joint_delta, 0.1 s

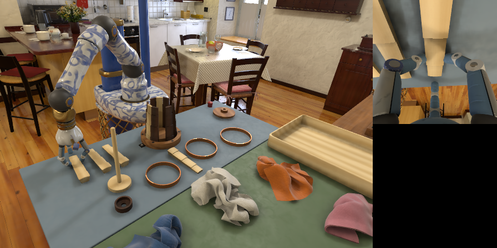R joints 49 44 -9 90 6 49 63, 339 -429 17, -5 0 -100, -55 -83 2, 56, tips 0 -25 147, 22 13 147, -50 29 147. Torso joints 482. Base. Camera 1162 -596 598, -65 58 -49, 65 76 4

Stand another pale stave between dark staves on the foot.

R500500500500500500500485t500505498i493493497m500500500 B500500500
